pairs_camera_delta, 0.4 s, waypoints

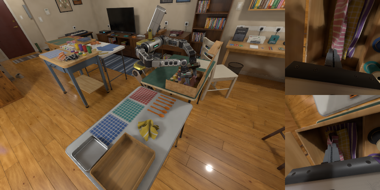R 427 -107 1101, 39 84 38, -71 0 71, 2. L 531 -201 1198, 28 92 27, -70 0 72, 2. Base. Camera 728, -7 -77 -63

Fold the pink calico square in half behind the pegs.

R: position x=-7 y=+3 z=+9 rotation rx=+2.1 ry=-2.7 rz=+2.2 grip=+1 | L: position x=-9 y=+2 z=+11 rotation rx=+2.7 ry=-2.6 rz=+2.1 grip=-2 | base forward=+0 left=+0 turn_left=-0.1
